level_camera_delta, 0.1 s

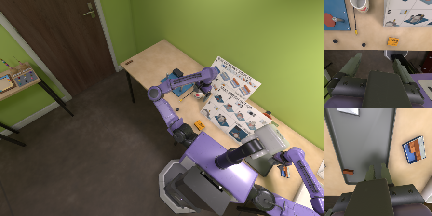R 840 1084 210, 0 100 -1, 83 0 -56, 21. L 299 835 601, 0 100 0, 55 0 -84, 94. Base. Camera 1145, 4 86 50, 100 -5 0

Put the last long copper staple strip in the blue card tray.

R482500507500478500500 B500500500
